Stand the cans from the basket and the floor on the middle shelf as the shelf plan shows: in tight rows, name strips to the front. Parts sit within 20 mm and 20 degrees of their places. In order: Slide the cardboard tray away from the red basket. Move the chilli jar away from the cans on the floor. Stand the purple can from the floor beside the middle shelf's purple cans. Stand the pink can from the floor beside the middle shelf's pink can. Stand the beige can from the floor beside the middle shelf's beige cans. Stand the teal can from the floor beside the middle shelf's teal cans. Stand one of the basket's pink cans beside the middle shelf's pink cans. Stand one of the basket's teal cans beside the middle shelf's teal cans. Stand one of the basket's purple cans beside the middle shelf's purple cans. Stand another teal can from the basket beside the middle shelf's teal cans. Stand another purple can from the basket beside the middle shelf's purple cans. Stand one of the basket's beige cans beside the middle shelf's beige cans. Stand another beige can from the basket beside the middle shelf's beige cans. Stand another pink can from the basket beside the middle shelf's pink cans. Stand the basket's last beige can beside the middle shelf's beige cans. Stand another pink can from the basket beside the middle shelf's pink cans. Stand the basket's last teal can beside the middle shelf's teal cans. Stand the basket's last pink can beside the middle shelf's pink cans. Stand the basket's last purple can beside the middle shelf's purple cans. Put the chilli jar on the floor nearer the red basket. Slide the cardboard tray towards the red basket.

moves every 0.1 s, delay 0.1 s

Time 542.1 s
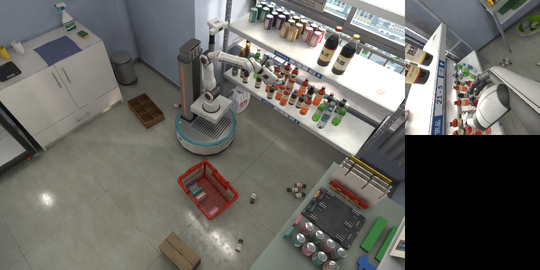C553 R650826640566531568544557431060t521526676i534607678m509607678r486557594l470555585e515822684

R497534482507508509500
R496534483506508509500
R495535483506508509500
R494535484506508509500
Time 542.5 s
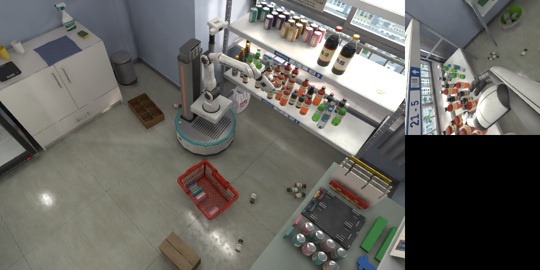C553 R648841632571532563528570434060t521526676i534607678m509607678r486557594l470555585e516822683

R493535484506509509500
R491535485506509509500
R490534486506508508500
R489534486506508508500
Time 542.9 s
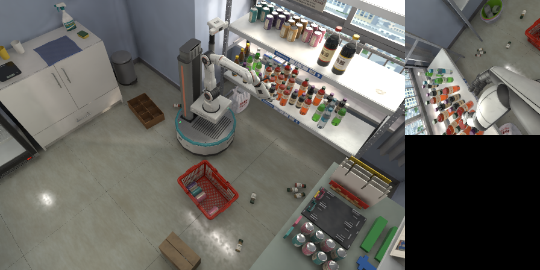C553 R645857625574535557510578439060t521526676i534607678m509607678r486557594l470555585e517821683

R488533487506508509500
R488532488505508509500
R487533489505508508500
R485532490505508508500
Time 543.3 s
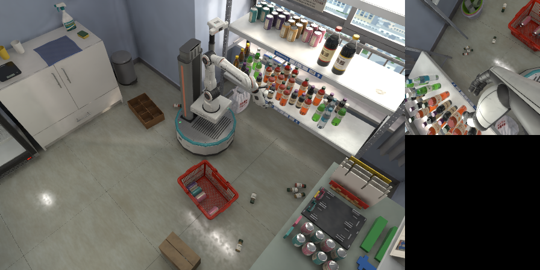C553 R640872619577539551493584446060t521526676i534607678m509607678r486557594l470555585e518821682

R484530491505508508500
R485527492505508507500
R489520494504506506500
R492513496503504504500
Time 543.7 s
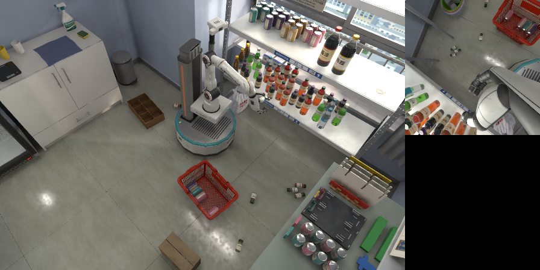C553 R634884615578543545479587455060t521526676i534607678m509607678r486557594l470555585e519821682

R495506498
R498502500500500501500
hold
R500499500
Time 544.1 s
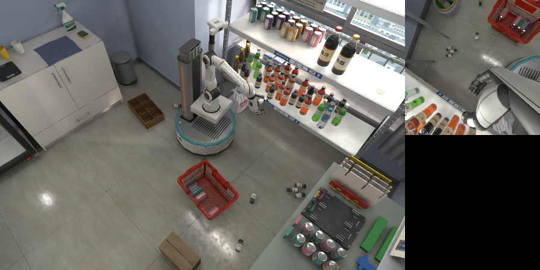C553 R633886615578543545477587456060t521526676i534607678m509607678r486557594l470555585e519821682

hold
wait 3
R501499500
hold
R500500500
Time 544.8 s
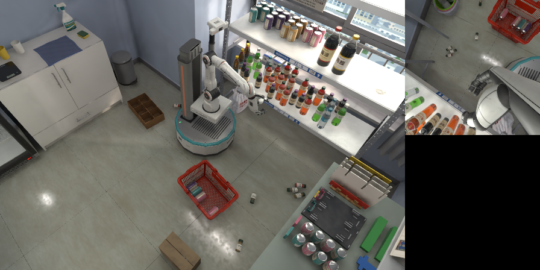C553 R633885615578544545477587456060t521526676i534607678m509607678r486557594l470555585e520821681

hold
B499498500
B497491498
R499499500 B493481494
B489470491
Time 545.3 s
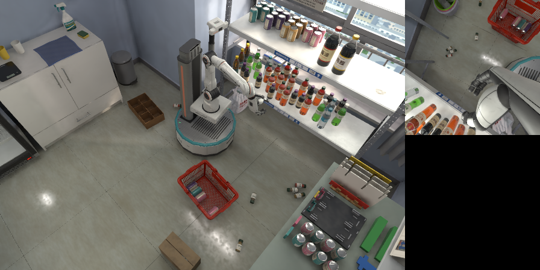C553 R631886613578544544476587456060t521526676i534607678m509607678r486557594l470555585e516821679

B485462489
B482455487
B480449485
B478443484
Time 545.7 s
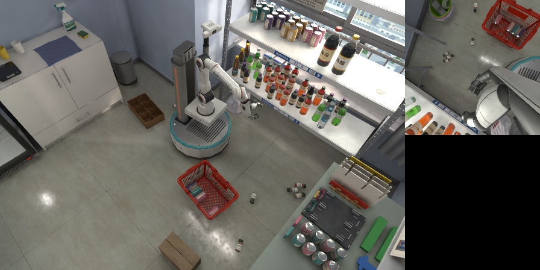C553 R612886598580544541475587457060t521526676i534607678m509607678r486557594l470555585e499821668

B477439483
B476437482
B476439482
B476440482
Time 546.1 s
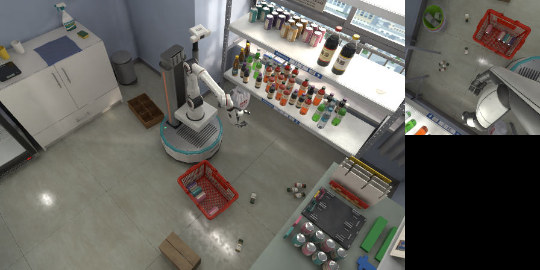C553 R583886577582544537473587458060t521526676i534607678m509607678r486557594l470555585e474821652

B478444483
B480449485
B483456487
B486463489
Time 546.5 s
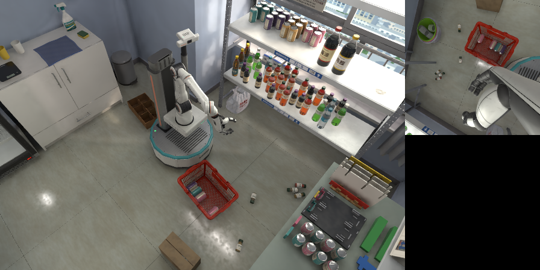C553 R556885560584543533471587460060t521526676i534607678m509607678r486557594l470555585e452821641

B490472492
B493482495
B497491497
hold
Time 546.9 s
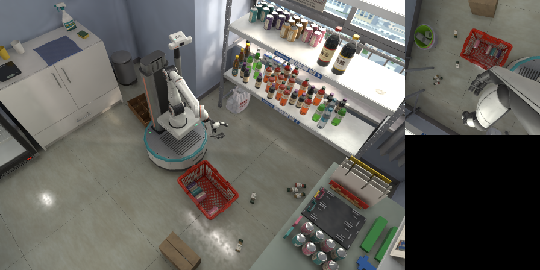C553 R544885552584543531470587460060t521526676i534607678m509607678r486557594l470555585e443821637

hold
hold
hold
R500505494502502501500
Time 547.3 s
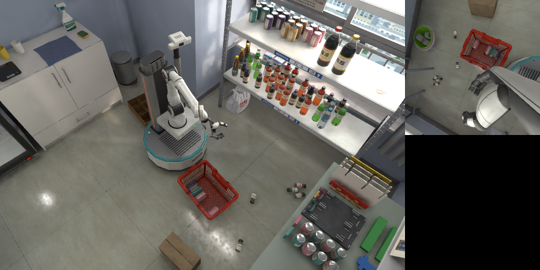C553 R544886552584544531470587460060t521526676i534607678m509607678r486557594l470555585e443821637

R500511488503504503500
R499517482505506505500
R498521479507509506500
R497525478507510507500
